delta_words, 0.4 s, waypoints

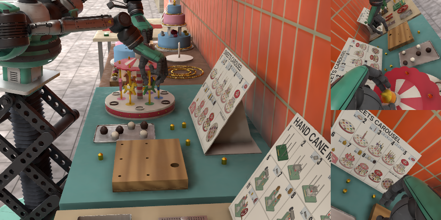R -38 384 1247, 0 100 0, 100 0 -1, 21, tips 13 20 124, 21 55 126, 7 57 125, -10 40 66, -22 39 59. L -112 350 1582, -2 100 1, -43 -2 90, 31, tips 15 -24 124, 24 -70 125, 6 -70 125, -10 -39 64, -22 -40 58. Base. Camera 573, 0 37 93, 100 1 0

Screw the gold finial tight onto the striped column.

R right 0 close 1t500500500i500500500m500500500r500500500l500500500 L left 2 tipaway 1 ccw 44 tipright 1 open 1t500500500i500501500m500500500r500499502l501500501 B500500500
